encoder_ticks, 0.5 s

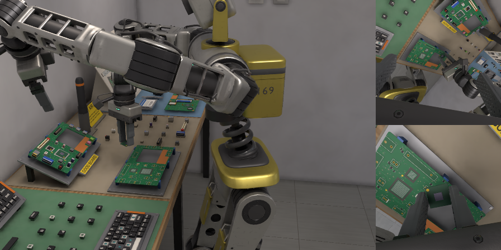R joints 93 39 -105 130 -98 74 -127, 314 -99 958, 2 8 -100, 61 -79 -5, 30. L joints 126 43 -109 74 -36 90 -139, 474 180 1243, -9 -54 -83, 16 -83 53, 110. Torso joints 464. Base. Camera 263 1163 1569, -10 -91 -41, -99 12 -2
3110,2497,852,3522,937,2890,606,30,3478,2541,804,2891,1641,3076,462,110,464,0,0,2048

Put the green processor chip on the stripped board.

3059,2330,794,3553,803,2841,447,28,3479,2540,804,2890,1641,3077,462,110,463,0,0,2048
